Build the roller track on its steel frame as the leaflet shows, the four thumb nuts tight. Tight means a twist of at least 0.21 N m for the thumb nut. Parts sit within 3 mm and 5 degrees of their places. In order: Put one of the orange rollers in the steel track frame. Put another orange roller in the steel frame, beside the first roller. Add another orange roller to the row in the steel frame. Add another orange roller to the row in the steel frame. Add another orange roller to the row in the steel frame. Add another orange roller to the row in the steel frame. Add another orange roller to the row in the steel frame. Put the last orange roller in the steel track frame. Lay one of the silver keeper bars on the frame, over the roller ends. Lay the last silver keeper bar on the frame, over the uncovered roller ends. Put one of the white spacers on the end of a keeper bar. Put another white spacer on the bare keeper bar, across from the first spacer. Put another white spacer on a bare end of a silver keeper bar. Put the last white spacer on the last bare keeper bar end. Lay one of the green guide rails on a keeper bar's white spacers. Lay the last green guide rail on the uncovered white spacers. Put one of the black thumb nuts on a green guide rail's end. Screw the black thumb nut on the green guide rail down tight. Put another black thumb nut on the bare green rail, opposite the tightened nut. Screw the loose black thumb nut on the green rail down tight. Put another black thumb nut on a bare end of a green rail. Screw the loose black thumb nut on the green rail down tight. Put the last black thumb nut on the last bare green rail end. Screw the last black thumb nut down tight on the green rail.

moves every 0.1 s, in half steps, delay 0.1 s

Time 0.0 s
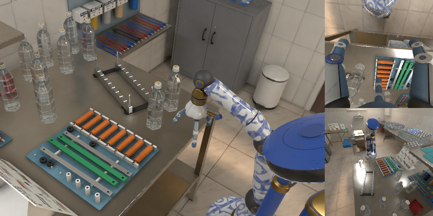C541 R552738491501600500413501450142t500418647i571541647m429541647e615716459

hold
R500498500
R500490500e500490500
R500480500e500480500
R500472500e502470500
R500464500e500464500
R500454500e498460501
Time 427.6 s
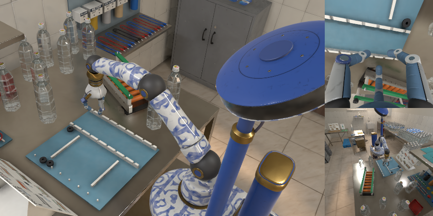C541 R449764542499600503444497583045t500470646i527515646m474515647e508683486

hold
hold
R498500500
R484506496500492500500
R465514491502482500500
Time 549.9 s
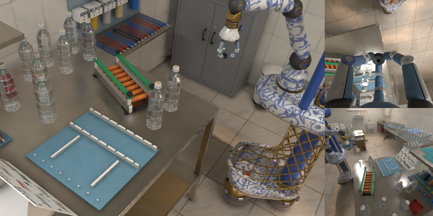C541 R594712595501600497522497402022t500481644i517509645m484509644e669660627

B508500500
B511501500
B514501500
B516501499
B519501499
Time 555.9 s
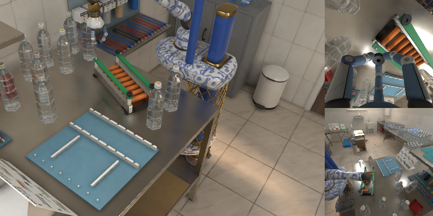C541 R432748658506600496577493436022t500480645i517510645m484509644e499683703

R493550488497484503500
R499524498
hold
hold
hold
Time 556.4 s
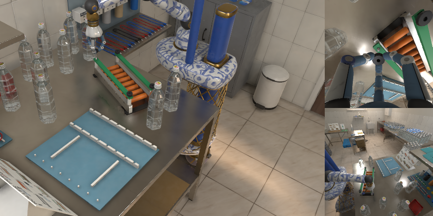C541 R431757656505600495583493445022t500480645i517510645m484509644e496687702

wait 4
R500500500
R500504500
R500508500
R501510502
R501512502501500502500
R501510502
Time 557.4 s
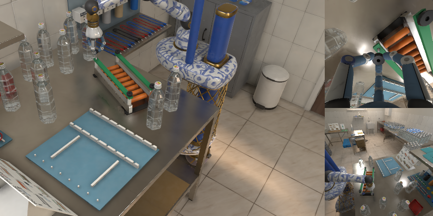C541 R431759656505600495583493445022t500480645i517510645m484509644e496687703

R502510500
R502510500
R502510500
R501510502500500502500
R500510502
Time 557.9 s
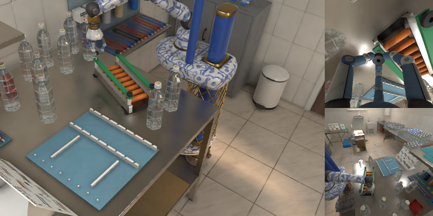C541 R431762656504600495583494445022t500480645i517510645m484509644e496687703

R500510500
R500512498
R501510496
R501508496
R501508496
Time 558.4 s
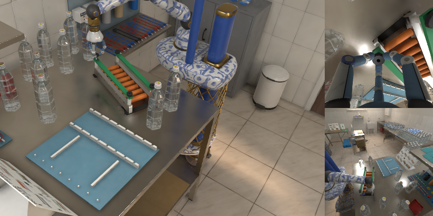C541 R431765656503600495583495445022t500480645i517510645m484509644e496687703

R500510498
R500510500
R500510502
R500510502
R500512502
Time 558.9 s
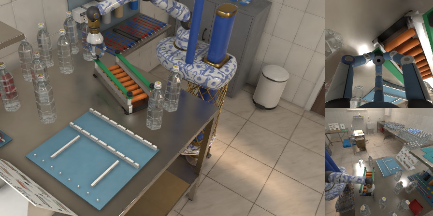C541 R431767656503600495583495445022t500481645i517510645m484509644e496688703

R500500500
hold
hold
Ri476486485m522485485
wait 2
R500502502t500511495i485491492m514491492
Rt500502499i497498499m503498499
Rt500499500i501500500m499500500
Rt500499500i501501500m499501500
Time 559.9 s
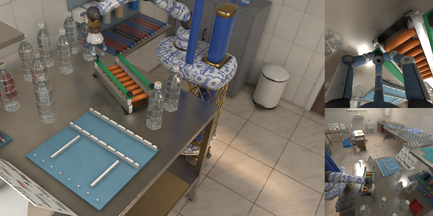C541 R431767656503600495583495445024t500479645i517510645m483510645e496688703

R500500500505500503500t500498500i501501500m499501500
R499496498509500506500t500498500i502501500m499501500
R499494498507500506500t500497500i503501500m498501500
hold
Rt500499500
